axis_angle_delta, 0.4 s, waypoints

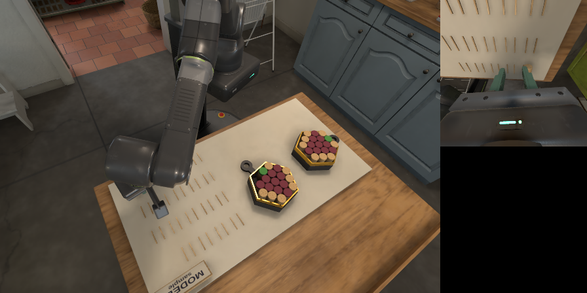R 286 -599 75, -24 12 -96, -23 -97 -7, 36. Base. Camera 565 -695 632, -32 45 -83, 77 63 4

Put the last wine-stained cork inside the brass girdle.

position: -2.6 -3.3 -1.3; rotation: -0.02 0.93 -0.36 13.6
base: 0.0 0.0 0.0
